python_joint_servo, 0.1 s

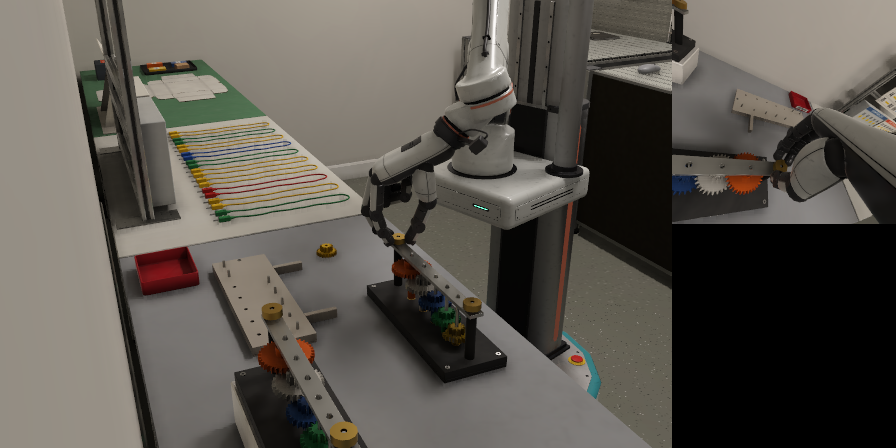R joints -39 18 105 -66 73 88, 573 238 925, 2 -4 -100, 70 -71 4, 17, tips 22 46 176, 34 83 178, 8 85 177, -14 58 83, -30 58 76. Torso joints 459. Base. Camera 1369 1073 1452, -56 -72 -40, -78 63 -3
arm.servo_j([-0.686, 0.322, 1.827, -1.152, 1.279, 1.544])
arm.gripper.move(0.017)
arm.move_thumb(0.022, 0.046, 0.176)
arm.move_index(0.034, 0.083, 0.178)
arm.move_middle(0.008, 0.085, 0.177)
arm.move_ring(-0.014, 0.058, 0.083)
arm.move_little(-0.030, 0.058, 0.076)
torso.move(0.459)
base.move(0.000, 0.000, 0.000)

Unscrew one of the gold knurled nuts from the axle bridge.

arm.servo_j([-0.678, 0.271, 1.901, -1.161, 1.154, 1.519])
arm.gripper.move(0.002)
arm.move_thumb(0.024, 0.074, 0.166)
arm.move_index(0.031, 0.070, 0.173)
arm.move_middle(0.008, 0.072, 0.172)
arm.move_ring(-0.015, 0.059, 0.081)
arm.move_little(-0.030, 0.059, 0.074)
